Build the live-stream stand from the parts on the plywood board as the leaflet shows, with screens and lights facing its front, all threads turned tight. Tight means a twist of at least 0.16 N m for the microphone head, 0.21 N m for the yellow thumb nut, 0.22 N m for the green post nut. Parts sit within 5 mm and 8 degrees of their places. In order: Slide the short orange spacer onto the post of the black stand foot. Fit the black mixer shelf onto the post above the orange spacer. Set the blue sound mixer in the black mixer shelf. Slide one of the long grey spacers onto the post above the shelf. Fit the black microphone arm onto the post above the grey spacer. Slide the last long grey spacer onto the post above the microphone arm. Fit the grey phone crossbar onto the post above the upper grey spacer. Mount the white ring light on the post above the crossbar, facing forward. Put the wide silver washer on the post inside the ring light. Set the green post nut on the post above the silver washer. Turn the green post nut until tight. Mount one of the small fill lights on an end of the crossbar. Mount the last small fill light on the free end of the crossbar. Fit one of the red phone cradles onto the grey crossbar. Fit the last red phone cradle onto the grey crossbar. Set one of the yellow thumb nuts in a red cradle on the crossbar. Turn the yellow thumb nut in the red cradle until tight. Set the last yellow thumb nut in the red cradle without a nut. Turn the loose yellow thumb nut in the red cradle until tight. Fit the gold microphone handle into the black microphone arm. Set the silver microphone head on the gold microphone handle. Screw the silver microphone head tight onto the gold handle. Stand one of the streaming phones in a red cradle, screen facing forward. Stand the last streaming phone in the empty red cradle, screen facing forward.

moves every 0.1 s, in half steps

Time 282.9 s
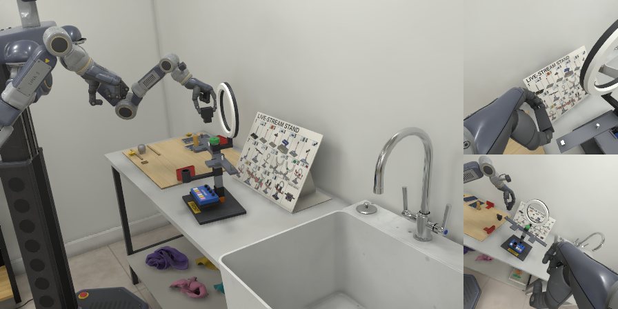C521 R402584589493598516591500542023t516520607i517574607m506543574r490540566l478539559e330587548 L464626711510594467405499468041t515483624i524426625m507427625r490457556l478458551e376626747

L499494498500500500500
hold
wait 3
L497500503
hold
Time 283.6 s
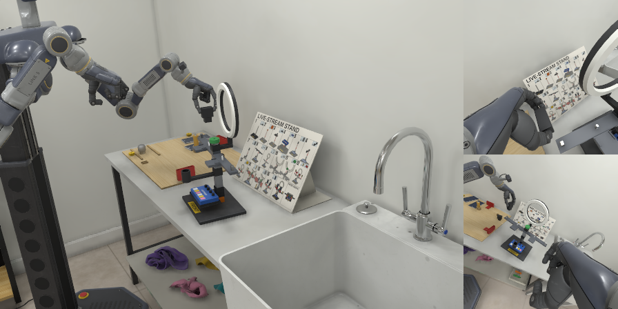C521 R401584589493598516591500542023t516520607i517574607m506543574r490540566l478539559e330587548 L464626711510594467405499468041t515483624i524426625m507427625r490457556l478458551e377626747

hold
L497500503
hold
hold
B500498503
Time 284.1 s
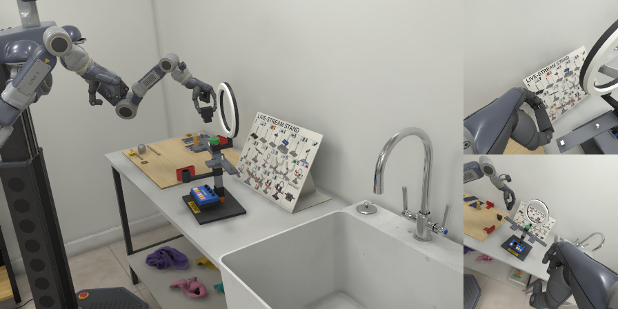C521 R401584590493598516591500542023t516520607i517574607m506543574r490540566l478539559e330587548 L464627711510594467405499468041t515483624i524426625m507427625r490457556l478458551e377626747

B500492510
B499483521
B499475532
B499467542
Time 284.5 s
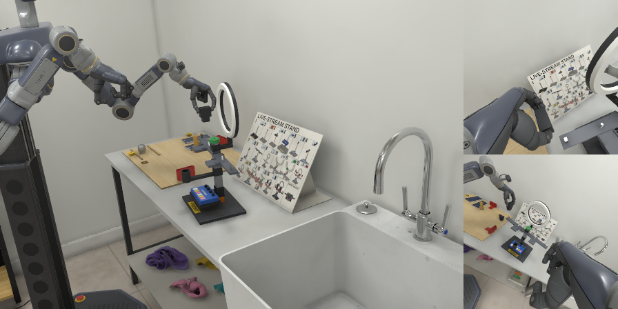C521 R406584589492599515588500548023t516520607i517574607m506543574r490540566l478539559e337587542 L461627715512594468407499463041t515483624i524426625m507427625r490457556l478458551e372626744

B500459551
B500453559
B500448565
B500444570
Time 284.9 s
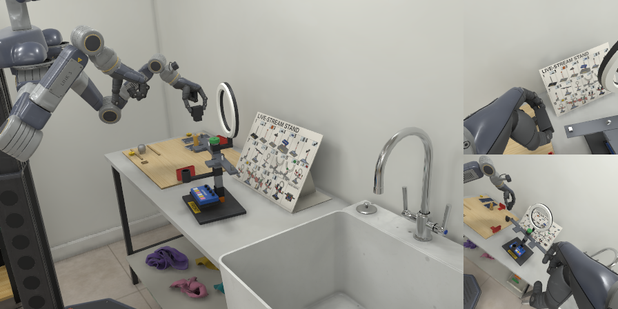C521 R420584586489599513578500562023t516520607i517574607m506543574r490540566l478539559e361587528 L452627718517594471415499447041t515483624i524426625m507427625r490457556l478458551e359626733

B501442574
B501440576
B501440576
B501441575
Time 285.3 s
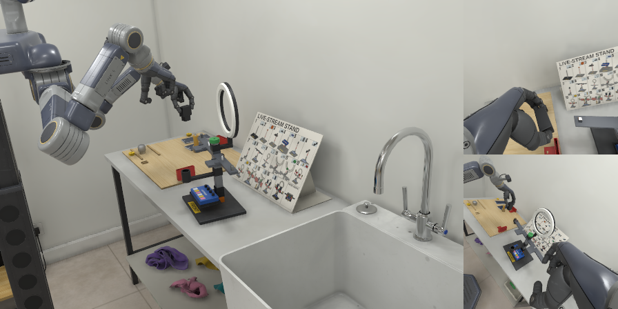C521 R439584586486598511562500579023t516520607i517574607m506543574r490540566l478539559e394587516 L439627722524594475430499429041t515483624i524426625m507427625r490457556l478458551e346626715

B501444571
B500448566
B500453560
B500459553
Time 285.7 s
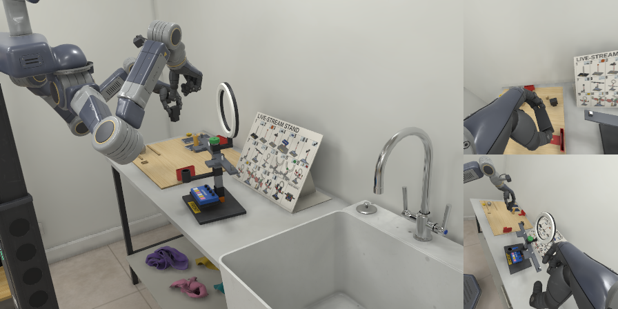C521 R456584589484598508544500590023t516520607i517574607m506543574r490540566l478539559e426587513 L428627723528594481446499416041t515483624i524426625m507427625r490457556l478458551e337626697

B499466544
B499473534
L494498502 B499481523
B500490512
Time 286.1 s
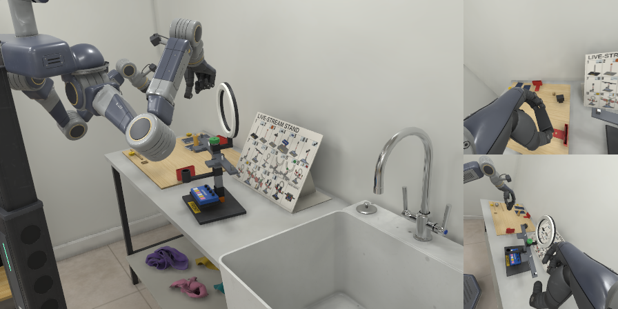C521 R464584593484598506534500594023t516520607i517574607m506543574r490540566l478539559e443586513 L422627723530594484456499410041t515483624i524426625m507427625r490457556l478458551e334626687

hold
hold
hold
hold
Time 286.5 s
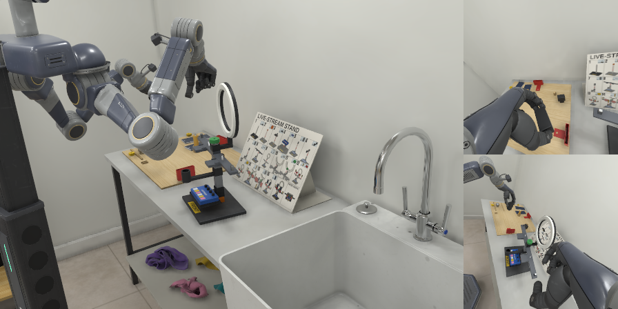C521 R464584594484599506534500594023t516520607i517574607m506543574r490540566l478539559e444587513 L421627724530594484456499410041t515483624i524426625m507427625r490457556l478458551e334626686

hold
L512500490500494500500
L524504483500486500500
R496498501 L533508478500478500500
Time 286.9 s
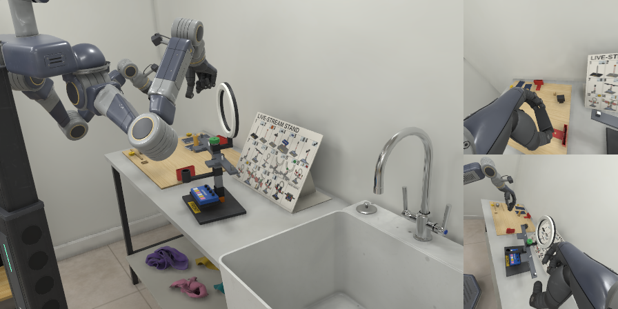C521 R464584593484598506534500594023t516520607i517574607m506543574r490540566l478539559e444587513 L424627722531594486461499408041t515483624i524426625m507427625r490457556l478458551e337626686

L539508477500472500500
L541508474500466500500
L538508473500464500500
L538508473502464499500
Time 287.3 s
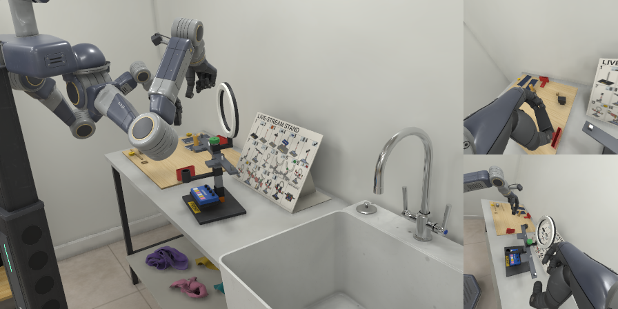C521 R464584593484598506534500594023t516520607i517574607m506543574r490540566l478539559e444587513 L433629717533594493484498401041t515483624i524426625m507427625r490457556l478458551e346624684

L539508475502462499500
L539508477500462500500
L539508475498464499500
L541508474499466498500
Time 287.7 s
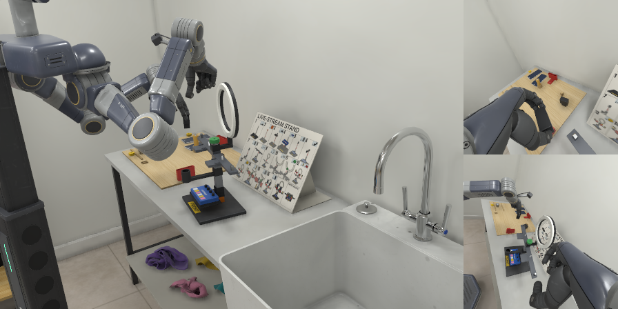C521 R464584593484598506534500594023t516520607i517574607m506543574r490540566l478539559e444587513 L443632711534594503513498401041t515483624i524426625m507427625r490457556l478458551e358619680

L539508475500470500500
L533506478500476500500
L526504482500484500500
L512502490
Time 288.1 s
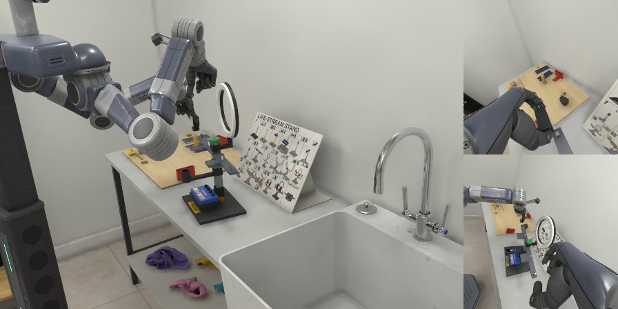C521 R464584593484598506534500594023t516520607i517574607m506543574r490540566l478539559e444587513 L451633707533594509531499405041t515483624i524426625m507427625r490457556l478458551e369613676

L499500498499498498500
hold
L496498501
hold
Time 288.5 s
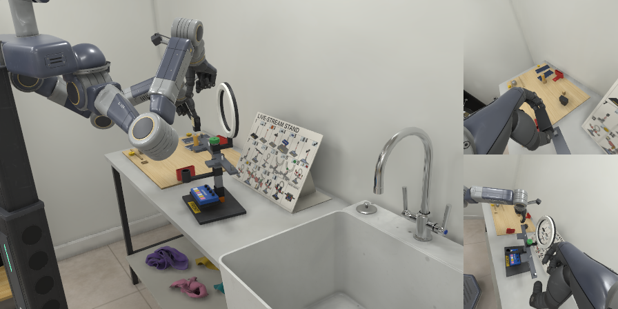C521 R464584593484598506534500594023t516520607i517574607m506543574r490540566l478539559e444586513 L452634707533594509532498405041t515483624i524426625m507427625r490457556l478458551e369613676

Lt502485498m499507499
hold
L498496501
hold
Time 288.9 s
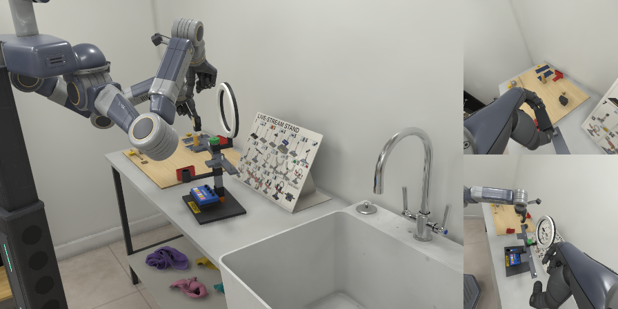C521 R464584593484598506534500594023t516520607i517574607m506543574r490540566l478539559e444587513 L452633707533594510532498405041t516483624i524426625m506427626r490457556l478458551e369613676

hold
hold
L501500496e505492505
L508500492501502502500
L512500490t500486498
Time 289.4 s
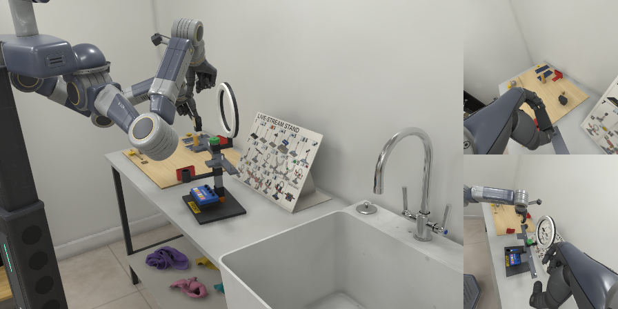C521 R464584593484598506534500594023t516520607i517574607m506543574r490540566l478539559e444587513 L453633706533594509531499405041t516483624i524426625m506427626r490457556l478458551e370612676

L511502489498502501500
L508506490498502501500
L504508493500502500500
L501506498
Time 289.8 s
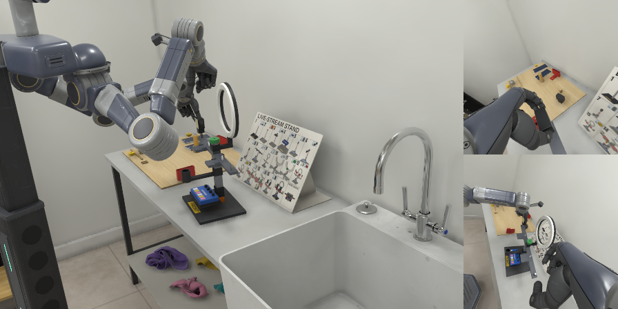C521 R464584593484598506534500594023t516520607i517574607m506543574r490540566l478539559e444587513 L456635704532594508530498405041t516483624i524426625m506427626r490457556l478458551e372611675

L498504499
L496506499
L496510501
L496510501
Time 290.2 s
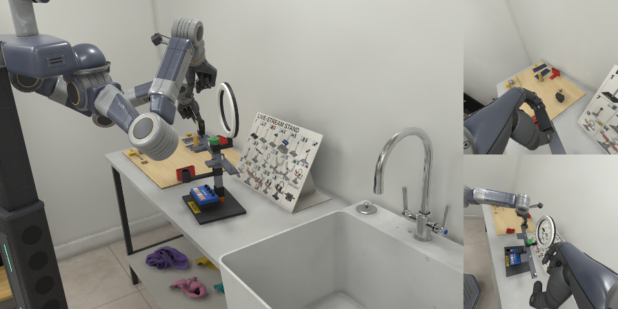C521 R464584593484598506534500594023t516520607i517574607m506543574r490540566l478539559e444587513 L456637704532594508530498405041t516483624i524426625m506427626r490457556l478458551e372611674

L496510499
L496510499
L496510501
L498510501
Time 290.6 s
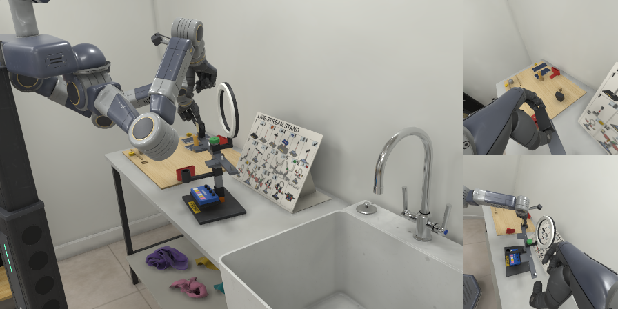C521 R464584593484598506534500594023t516520607i517574607m506543574r490540566l478539559e444587513 L456639704532594508530498405041t516483624i524426625m506427626r490457556l478458551e371612674

L498508499
L496504499
hold
hold
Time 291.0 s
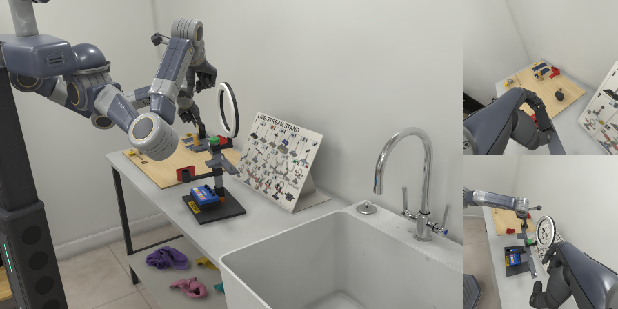C521 R464584593484598506534500594023t516520607i517574607m506543574r490540566l478539559e444587513 L456641704532594509530498405041t516483624i524426625m506427626r490457556l478458551e371613674

Lt500489498i500506499m500505498
Lt500496500i500502500m500502500
Lt500501500i500499500m500499500
Lt500502500i500497500m500498500
Lt500503500i500496500m500496500
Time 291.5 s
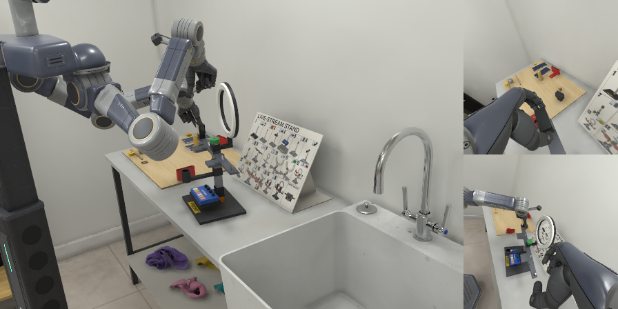C521 R464584593484598506534500594023t516520607i517574607m506543574r490540566l478539559e444587513 L456641704532594508530498405046t516485625i524424626m506425626r490457556l478458551e371613674

Lt500504500i500495500m500495500
Lt500505500i500494500m500493500r500502504l500502503
Lt500502500r500501503l500501503
Lr500502507l501502506
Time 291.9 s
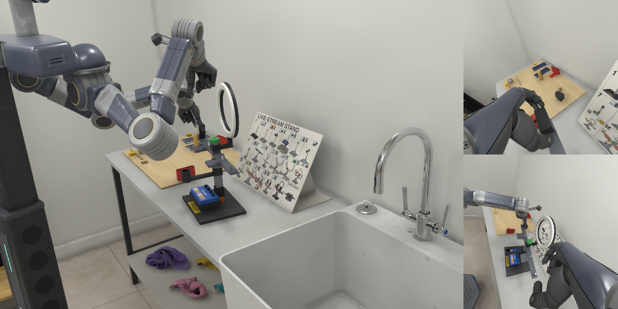C521 R464584593484598506534500594023t516520607i517574607m506543574r490540566l478539559e444587513 L456641704532594508530498405056t516489625i524418626m506418626r490459559l478459553e371613674

Lr500501504l501501503
Ll501502504
L496490499t499499500r500500502l501501503
L491480496r500500502
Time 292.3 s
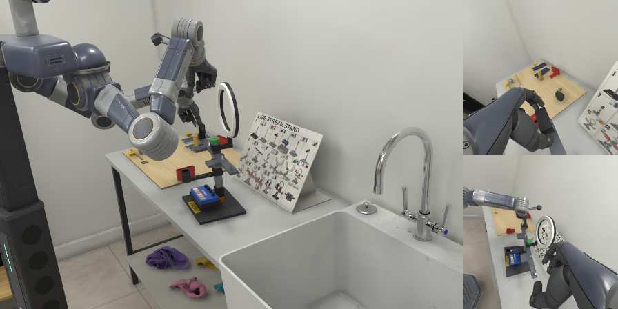C521 R464584593484598506534500594023t516520607i517574607m506543574r490540566l478539559e444587513 L455640703532594508530498405056t515488625i524418626m506418626r490460563l479461558e371613674

L488472495m500501500r500500502
L486466494r500500502l500500501
L484460494r500500502
L483458492
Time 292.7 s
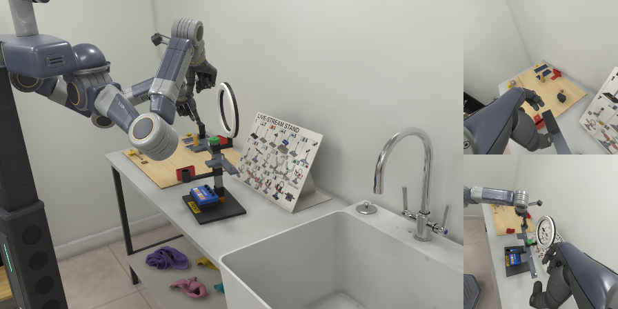C521 R464584593484598506534500594023t516520607i517574607m506543574r490540566l478539559e444587513 L453632702533594508530498405055t515488625i524418626m506418626r490460566l479461559e371612675

L486462494
L488472495
L493486498
hold
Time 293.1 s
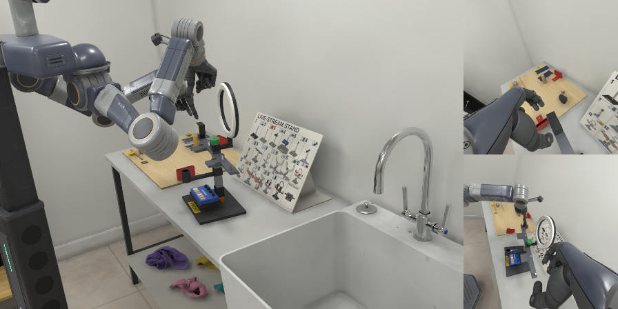C521 R464584593484598506534500594023t516520607i517574607m506543574r490540566l478539559e444587513 L451627701532594508530498405055t515488625i524418626m506418626r490460566l479461559e371611675

hold
hold
Rt501498504i500503506m500500505
Rt502490513i501513515m499502521 L496498499
Rt500479517i503525517m499522542
